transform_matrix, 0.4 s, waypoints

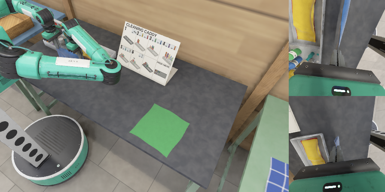R 426 -218 201, 0 0 -100, -100 -2 0, 2. L 424 -19 200, 0 0 -100, -100 -1 0, 2. Base. Camera -154 -1037 1008, 52 32 -79, 53 -85 0
right matrix: 0.021 -1.000 -0.001 0.426 -1.000 -0.021 0.002 -0.218 -0.002 0.001 -1.000 0.201; gripper: 0.002
left matrix: 0.009 -1.000 0.004 0.424 -1.000 -0.009 -0.003 -0.019 0.003 -0.004 -1.000 0.200; gripper: 0.002
base: 0.000 0.000 0.000

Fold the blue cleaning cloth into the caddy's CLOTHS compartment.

right matrix: 0.024 -1.000 -0.012 0.474 -1.000 -0.024 0.003 -0.212 -0.004 0.012 -1.000 0.203; gripper: 0.001
left matrix: 0.010 -1.000 -0.002 0.472 -1.000 -0.010 0.000 -0.015 0.000 0.002 -1.000 0.202; gripper: 0.000
base: 0.000 0.001 0.000
